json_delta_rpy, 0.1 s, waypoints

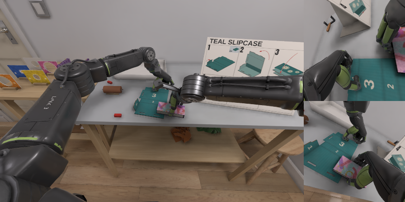R 498 86 819, -3 17 -98, 98 19 0, 51, tips 16 12 124, 20 79 125, 4 78 125, -13 78 121, -28 77 109. L 631 170 804, -8 8 -99, -65 75 11, 30, tips 16 -16 107, 16 -79 107, 6 -44 74, -10 -40 66, -21 -39 59. Base. Head 21 41. Camera 100 31 1209, 70 26 -66, 35 -94 0

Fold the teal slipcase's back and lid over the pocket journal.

{"right": {"position": {"x": 0.1, "y": -0.7, "z": -9.1}, "rotation": {"roll": -0.4, "pitch": 0.1, "yaw": 0.5}, "grip": 0.39, "thumb": {"thumb_x": -0.5, "thumb_y": 46.2, "thumb_z": -15.0}, "index": {"index_x": -0.2, "index_y": -23.7, "index_z": -4.9}, "middle": {"middle_x": 1.1, "middle_y": -11.3, "middle_z": -2.7}, "ring": {"ring_x": 0.8, "ring_y": -6.7, "ring_z": -0.6}, "little": {"little_x": 0.2, "little_y": -2.9, "little_z": 0.0}}, "left": {"position": {"x": -1.1, "y": -1.7, "z": 2.9}, "rotation": {"roll": -0.2, "pitch": 0.3, "yaw": -0.2}, "grip": 0.29, "thumb": {"thumb_x": -0.1, "thumb_y": 0.5, "thumb_z": -0.5}, "index": {"index_x": 1.0, "index_y": 6.0, "index_z": -1.0}, "middle": {"middle_x": 0.0, "middle_y": -0.1, "middle_z": -0.3}, "ring": {"ring_x": 0.0, "ring_y": 0.0, "ring_z": 0.4}, "little": {"little_x": 0.2, "little_y": -0.1, "little_z": 0.0}}, "base": {"forward": 0.2, "left": 0.0, "turn_left": 0.0}, "head": {"pan": -0.1, "tilt": 0.0}}
